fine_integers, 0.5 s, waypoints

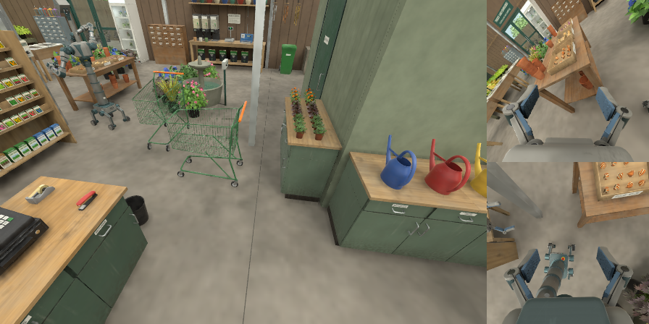R 323 -112 1280, 45 4 -89, 10 -100 1, 96. L 433 161 1056, 39 -88 -25, -77 -17 -61, 96. Base. Camera -3667 2537 1985, 25 -74 -62, -94 -35 3
32293,-11210,127970,-30338,-1482,-7333,9566,43324,16099,105552,13853,-18131,17216,9600,0,0,0

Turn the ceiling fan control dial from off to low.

32339,-11149,127969,-30330,-1474,-7324,9566,46184,25920,115351,15064,-24289,18508,9600,0,6,1
